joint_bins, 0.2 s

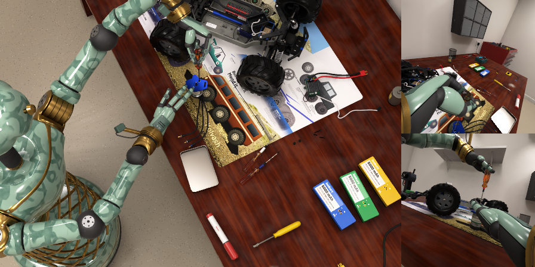R joints 87 -22 90 61 73 14 -131, 334 321 775, -21 69 -69, 58 66 48, 25, tips 46 87 63, 22 120 81, 4 129 86. L joints 143 64 73 37 -53 -93 27, 409 386 965, 19 -81 -56, -93 -32 16, 0, tips 13 -35 103, 16 -43 104, 6 -38 52. Torso joints 420. Camera 682 -334 2443, -13 34 -93, 95 31 -2

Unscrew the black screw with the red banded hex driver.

128 128 128 128 128 128 128 75 128 128 128 128 128 128 128 128 128 128 131 128 133 128 130 130 0 128 128 128 128 128 128 128 128 128 128
